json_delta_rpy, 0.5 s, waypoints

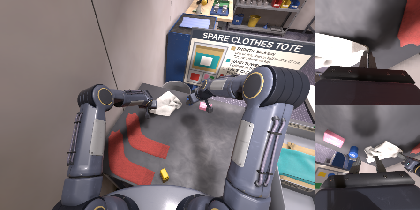R 616 -203 171, 43 18 -88, -42 91 -2, 41. L 676 58 37, 43 -4 -90, 6 100 -2, 4. Base. Head 0 49. Camera 53 0 784, 66 0 -75, 0 -100 0

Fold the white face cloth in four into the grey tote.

{"left": {"position": {"x": -20.9, "y": 17.7, "z": 1.9}, "rotation": {"roll": -0.2, "pitch": 1.4, "yaw": 1.5}, "grip": 0.00}, "base": {"forward": -0.1, "left": 0.1, "turn_left": 0.0}, "head": {"pan": 0.1, "tilt": -0.1}}
